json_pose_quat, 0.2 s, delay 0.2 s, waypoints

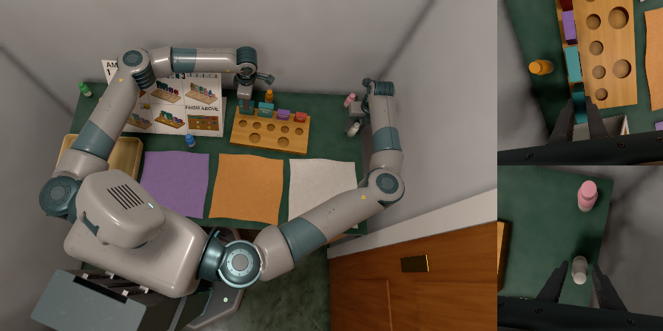R 726 -471 53, 0 0 -100, 31 -95 0, 49. L 661 -38 90, 0 0 -100, -98 -20 0, 21. Base. Camera 57 -270 1161, 32 12 -94, 35 -94 0
{"right": {"position": [0.726, -0.471, 0.053], "rotation": [0.000, 0.988, 0.156, 0.001], "gripper": 0.049}, "left": {"position": [0.661, -0.038, 0.090], "rotation": [0.000, 0.775, -0.632, 0.003], "gripper": 0.021}, "base": [0.000, 0.000, 0.000]}

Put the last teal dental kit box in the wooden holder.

{"right": {"position": [0.727, -0.472, 0.052]}, "left": {"position": [0.661, -0.039, 0.085], "rotation": [0.000, 0.773, -0.635, 0.004], "gripper": 0.018}, "base": [0.000, 0.000, -0.001]}
